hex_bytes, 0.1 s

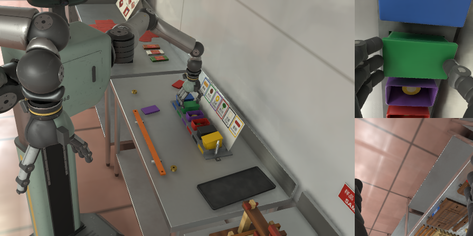R -204 553 550, 0 100 0, 63 -1 77, 126, tips 0 -75 145, 23 74 147, 0 74 147, -23 74 147. L 179 1021 1579, 3 100 3, 93 -4 37, 73, tips 0 46 145, 23 -44 146, 0 -45 146, -23 -45 146. Base. Camera 1101, 6 58 81, 99 -11 0

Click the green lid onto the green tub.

8008008008008008000008008008008008008008008008008008008008018008158008008008A08007F480380080080080080080080080F80A800800800
